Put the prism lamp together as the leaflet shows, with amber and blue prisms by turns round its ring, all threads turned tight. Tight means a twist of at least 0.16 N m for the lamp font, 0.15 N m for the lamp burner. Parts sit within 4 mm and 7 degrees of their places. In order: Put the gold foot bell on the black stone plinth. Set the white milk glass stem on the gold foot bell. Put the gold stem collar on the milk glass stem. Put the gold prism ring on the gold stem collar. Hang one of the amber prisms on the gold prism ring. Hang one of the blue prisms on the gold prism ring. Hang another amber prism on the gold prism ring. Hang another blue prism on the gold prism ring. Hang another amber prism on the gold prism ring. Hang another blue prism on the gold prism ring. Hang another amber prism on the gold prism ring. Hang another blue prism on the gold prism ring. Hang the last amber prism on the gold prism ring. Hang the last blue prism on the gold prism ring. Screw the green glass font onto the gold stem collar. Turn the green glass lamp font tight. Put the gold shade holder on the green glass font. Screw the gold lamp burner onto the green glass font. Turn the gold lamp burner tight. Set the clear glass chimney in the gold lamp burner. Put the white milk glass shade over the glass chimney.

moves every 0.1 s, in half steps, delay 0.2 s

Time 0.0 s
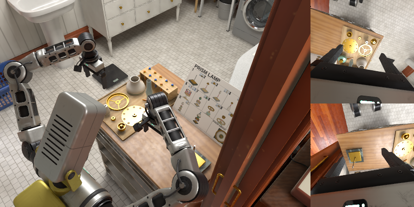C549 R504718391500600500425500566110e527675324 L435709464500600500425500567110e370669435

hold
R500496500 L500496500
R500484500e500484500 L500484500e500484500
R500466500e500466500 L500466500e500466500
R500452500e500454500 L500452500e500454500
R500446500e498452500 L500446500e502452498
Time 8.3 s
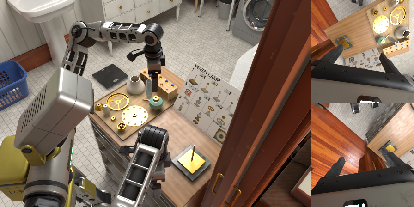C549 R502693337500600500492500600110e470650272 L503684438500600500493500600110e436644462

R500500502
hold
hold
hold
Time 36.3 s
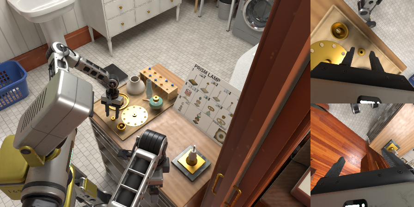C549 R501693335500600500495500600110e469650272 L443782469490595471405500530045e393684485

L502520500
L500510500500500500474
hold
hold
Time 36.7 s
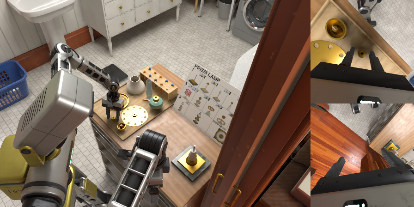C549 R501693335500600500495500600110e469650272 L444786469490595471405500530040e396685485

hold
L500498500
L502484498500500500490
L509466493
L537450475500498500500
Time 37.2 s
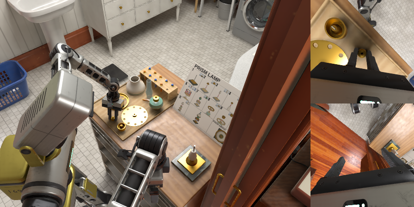C549 R501693335500600500495500600110e469650272 L444784469490595471405500530026e395685485

L567442458498496500500
L590442443498494500500
L599444436500494500500
L605448433500494500500
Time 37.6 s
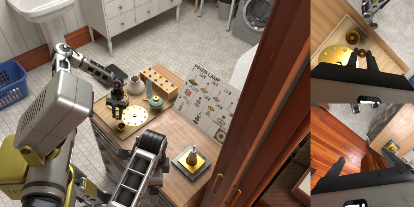C549 R501693335500600500495500600110e469650272 L459773459491595470404500527026e398687486

L605452433500494500500
L607456433500494498500
L607458431500494498500e604544494
L607460431500494500500e615534482
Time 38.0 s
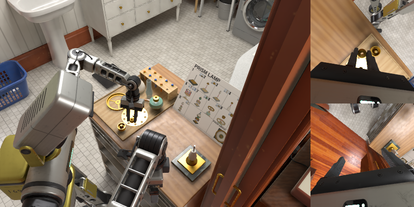C549 R501693335500600500495500600110e469650272 L481762445493595470403500523026e416698488

L607462431500494500500
L607464431500494498500
L609462431500494498500
L609464431500492498500
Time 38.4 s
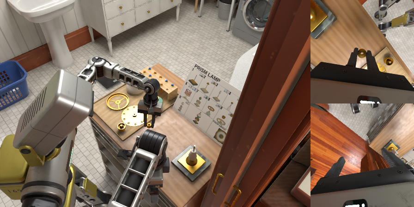C549 R501693335500600500495500600110e469650272 L501755432494595470402499519026e440704482

L608468429500492498500
L611470431500494498500
L609472431500494500500
L605476433500494498500
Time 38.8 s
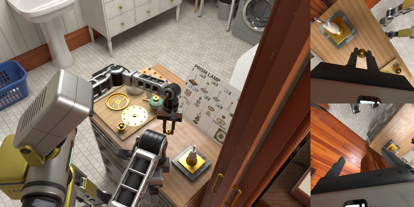C549 R501693335500600500495500600110e469650272 L524748417495595469401499514026e463705467

L596482440502494498500
L571490455
L547498472500496498500
L523500489
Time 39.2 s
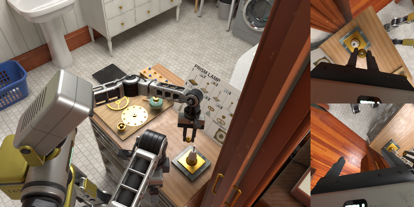C549 R501693335500600500495500600110e469650272 L543744404496595470401499511026e479702447

L508500499
hold
hold
hold
hold
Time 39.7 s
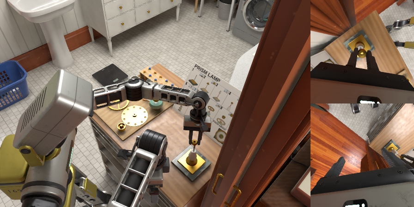C549 R501693335500600500495500600110e469650272 L546744402497595469400500510026e480701444

hold
L503506494
L505512489
L503522492
L502528498
L500528500
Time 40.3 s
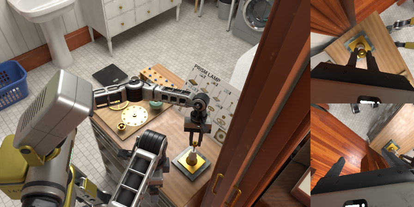C549 R501693335500600500495500600110e469650271 L546747401497595469400500510026e481702443

L500520500
L500512500
hold
hold
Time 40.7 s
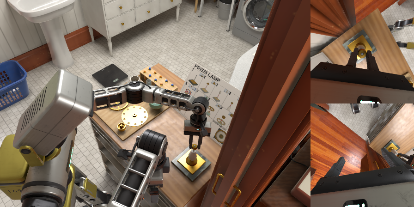C549 R501693335500600500495500600110e469650272 L546751401497595469400500510026e481704443

hold
L500510500
L500522500
L500528500
L500524500
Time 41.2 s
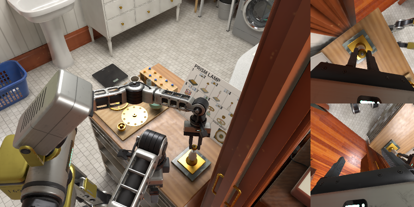C549 R501693335500600500495500600110e469650272 L546754401497595469400500510026e480705442

L498516500
L500508500500500500516
hold
hold
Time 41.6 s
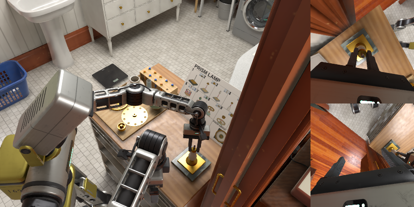C549 R501693335500600500495500600110e469650272 L546757401497595469400500510034e480707442

hold
L500498500
L500486500
L498468502
L488446514
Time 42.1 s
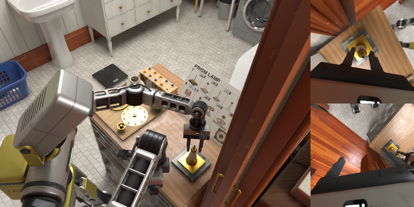C549 R501693335500600500495500600110e469650272 L546755401497595469400500510042e480707442

L473436527500498500500
L448458554500496500500
L426496575500494500500
L415524585500494502500e421512600
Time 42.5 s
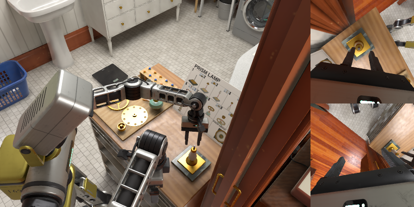C549 R501693335500600500495500600110e469650271 L541745407498595469400500508042e476703452

L415534585500494502500e412510591
L415540583498494502500
L417544582498492500500
L417546582500492500500
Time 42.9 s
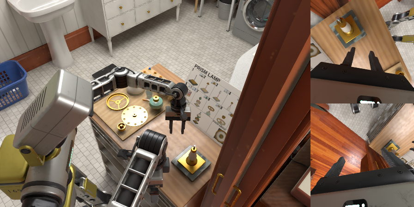C549 R501693335500600500495500600110e469650271 L523751425499595469400500503042e458705472

L419548582500494502500
L419548580500494502500
L419548580500494502500
L419548580500494500500
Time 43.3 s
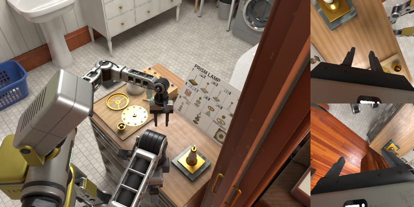C549 R501693335500600500495500600110e469650271 L506761442501595469400500498042e437705483

L421550580500494500500
L421550580500494500500
L423548580500494502500
L425544577500494502500
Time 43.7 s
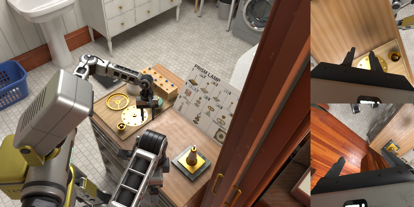C549 R501693335500600500495500600110e469650271 L489772459503595469400501494042e419700488

L432538569500494500500
L450528550
L470516532500498500500
L486506516
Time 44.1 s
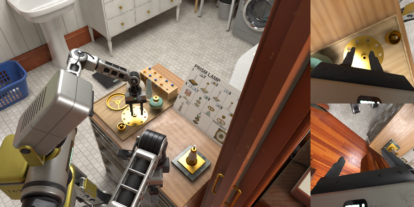C549 R501693335500600500495500600110e469650271 L475780474503595469401500490042e410694488

hold
L500500500
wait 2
L500508500
L500516500
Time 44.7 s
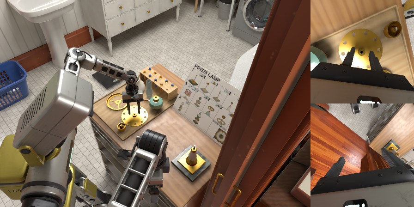C549 R501693335500600500495500600110e469650271 L474781476503595469401500489042e409694488

L500524500
L500524500
L500518500
L500508500502500500468
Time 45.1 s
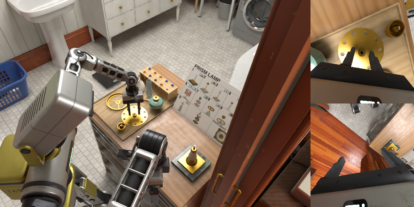C549 R501693335500600500495500600110e469650271 L474784476503595469401500489042e410695488

L500502500
hold
hold
L500498500
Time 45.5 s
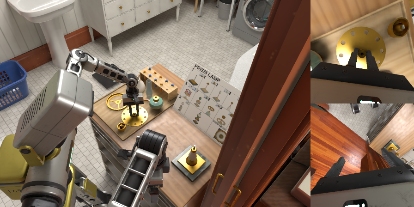C549 R501693335500600500495500600110e469650271 L474786475503595469401500489023e411696488

L500484500
L504466498
L518440484
L534422468
L556420445
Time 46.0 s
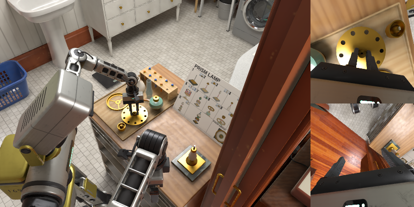C549 R501693335500600500495500600110e469650272 L476778473503595470401500489023e409694488

L572432427498500500500
L581446418
L583452418
L585454415e585528488
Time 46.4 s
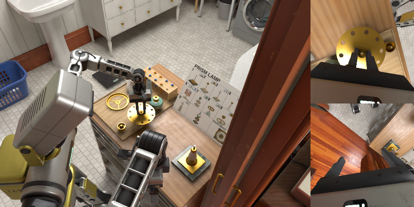C549 R501693335500600500495500600110e469650272 L491764458503595469401500489023e417698488

L585456415
L585456415
L585460415
L585458415
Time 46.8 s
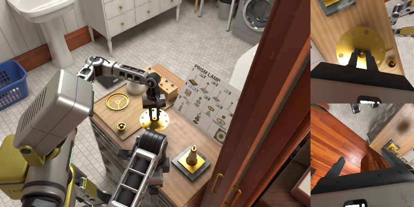C549 R501693335500600500495500600110e469650272 L506757442503595469401499489023e437704483

L583458416
L577456420
L570460429
L550468448500498498500
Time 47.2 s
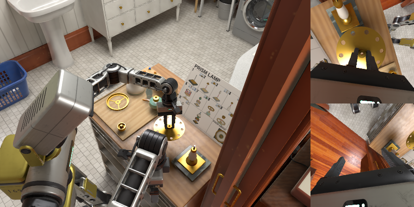C549 R501693335500600500495500600110e469650272 L525747423503595469401499489023e457706472

L530478468
L513486488
hold
L500496500
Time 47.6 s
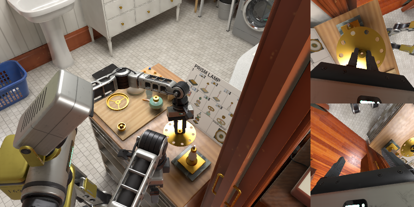C549 R501693335500600500495500600110e469650272 L531743417504595469401500488023e466704465

L500498500
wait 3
L507496491
L520496480
L536496462
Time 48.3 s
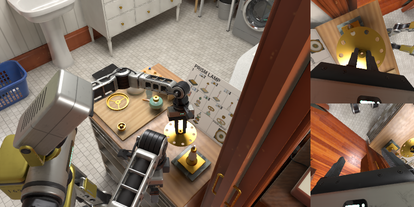C549 R501693335500600500495500600110e469650272 L531744417504595469401500488023e466704464

L548496450
L556498443
L554500445
L538506461
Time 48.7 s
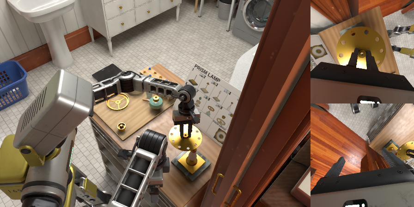C549 R501693335500600500495500600110e469650272 L540743408503595469401500489023e475703453

L520512480
L507518495
L502522498
L500522500
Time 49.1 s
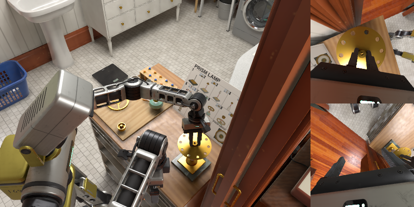C549 R501693335500600500495500600110e469650272 L547746401504595469401500488023e479703446

L498518500
L498510500
hold
hold
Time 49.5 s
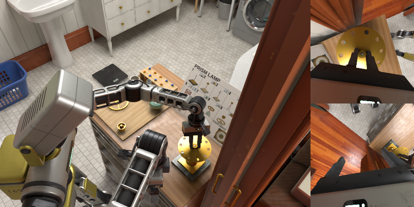C549 R501693335500600500495500600110e469650272 L547749400504595469401501488023e479705446

L498504502500488502500
L498502502500474502500
L498502502500464502500
L500500500500470500500
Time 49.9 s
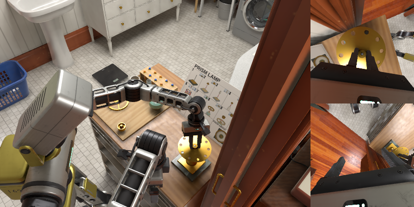C549 R501693335500600500495500600110e469650271 L547750401506595469402500480023e478705448

L498496500500506500500
L496496500500548500500
L496496500500568500500
L494496501500564500500
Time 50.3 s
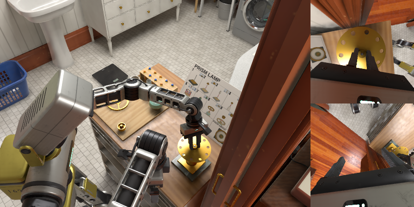C549 R501693335500600500495500600110e469650271 L547750401507595470403500476023e478705447

L496498500500526500500
L498498500500486500500
L500498502500468500500
L500498502500468500500
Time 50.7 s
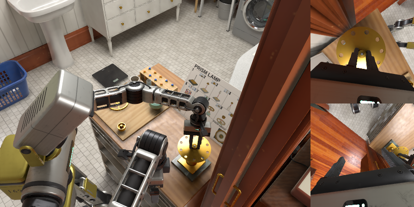C549 R501693335500600500495500600110e469650272 L546750401498595469400500507023e480705444

L500498502500480500500
L500498500500492500500
L498498500
hold
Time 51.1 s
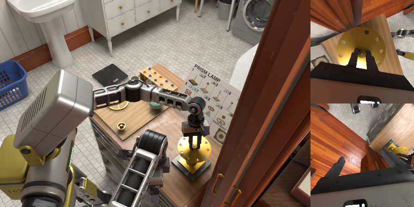C549 R501693335500600500495500600110e469650272 L547750401504595469401500489023e478705447

hold
L498500500
L498504500
L498508500
L498508500
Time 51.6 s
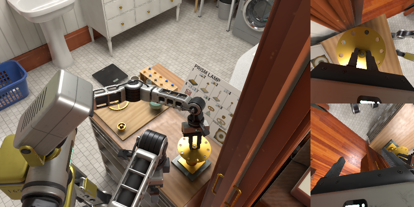C549 R501693335500600500495500600110e469650272 L547751401504595469401500489023e478706447

L498506502
L498504500500500502516
L498502500
L500502500
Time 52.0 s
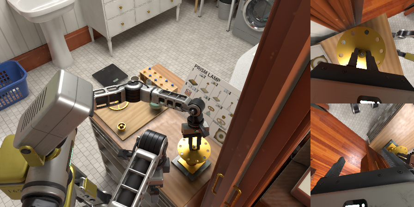C549 R501693335500600500495500600110e469650272 L546753401504595469401500489039e478706447

hold
L500498500
L500484500
L498468504
